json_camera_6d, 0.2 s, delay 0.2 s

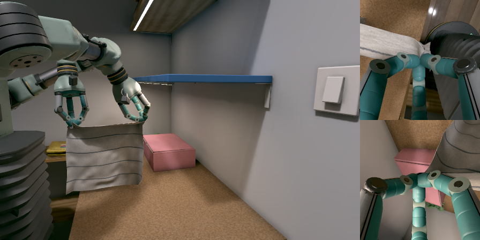R -131 -9 782, 38 77 51, -88 14 45, 0, tips 0 -8 144, 6 0 141, -9 4 143. L -340 9 718, 14 99 -5, -46 2 -89, 0, tips 0 9 143, 5 -5 143, -5 -5 143. Base. Camera 385, 1 -99 -17
{"right": {"position": [-0.131, -0.009, 0.782], "rotation": [-0.277, 0.619, -0.735, -0.882, 0.141, 0.450], "gripper": 0.000, "thumb": [0.000, -0.008, 0.144], "index": [0.006, 0.000, 0.141], "middle": [-0.009, 0.004, 0.143]}, "left": {"position": [-0.340, 0.009, 0.718], "rotation": [0.877, -0.142, -0.459, -0.461, 0.021, -0.887], "gripper": 0.000, "thumb": [0.000, 0.009, 0.143], "index": [0.005, -0.005, 0.143], "middle": [-0.005, -0.005, 0.143]}, "base": [0.000, 0.000, 0.000]}

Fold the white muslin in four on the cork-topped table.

{"right": {"position": [-0.138, 0.024, 0.811], "rotation": [-0.287, 0.604, -0.744, -0.891, 0.117, 0.438], "gripper": 0.010, "thumb": [0.000, 0.007, 0.134], "index": [-0.013, -0.008, 0.127], "middle": [0.014, -0.008, 0.127]}, "left": {"position": [-0.347, 0.044, 0.745], "rotation": [0.877, -0.142, -0.459, -0.461, 0.020, -0.887], "gripper": 0.011, "thumb": [0.000, -0.007, 0.134], "index": [-0.016, 0.009, 0.126], "middle": [0.015, 0.008, 0.127]}, "base": [0.000, 0.000, 0.000]}
